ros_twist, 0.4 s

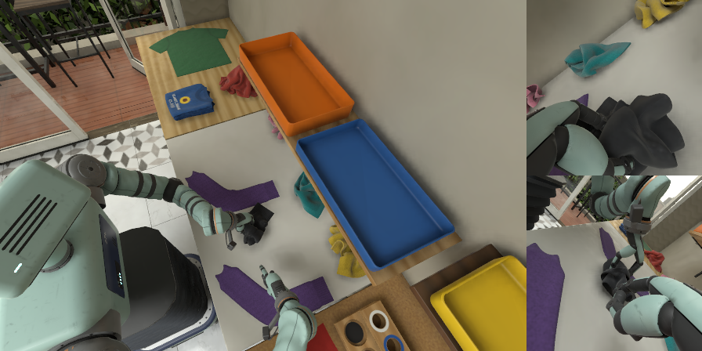R 473 -196 855, 1 18 -98, 5 98 18, 0, tips 28 65 79, 24 92 102, 5 34 54. L 469 12 815, -2 -11 -99, -94 -32 5, 13, tips 14 -28 104, 18 -54 105, 3 -55 105. Base. Camera 403 -276 1696, 21 46 -86, 91 -40 1

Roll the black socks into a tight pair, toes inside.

right_twist: {linear: {x: 0.000, y: 0.000, z: 0.000}, angular: {x: 0.00, y: 0.00, z: 0.00}}
right_gripper: {position: 0.000}
right_thumb: {thumb_x: 0.000, thumb_y: 0.000, thumb_z: 0.000}
right_index: {index_x: 0.000, index_y: 0.000, index_z: 0.000}
right_middle: {middle_x: 0.000, middle_y: 0.000, middle_z: 0.000}
left_twist: {linear: {x: -0.005, y: -0.020, z: 0.017}, angular: {x: -0.28, y: 0.63, z: -0.29}}
left_gripper: {position: 0.012}
left_thumb: {thumb_x: -0.001, thumb_y: 0.011, thumb_z: 0.004}
left_index: {index_x: 0.000, index_y: -0.008, index_z: 0.003}
left_middle: {middle_x: 0.000, middle_y: 0.000, middle_z: 0.000}
cmd_vel: {linear: {x: 0.000, y: 0.000}, angular: {z: 0.000}}
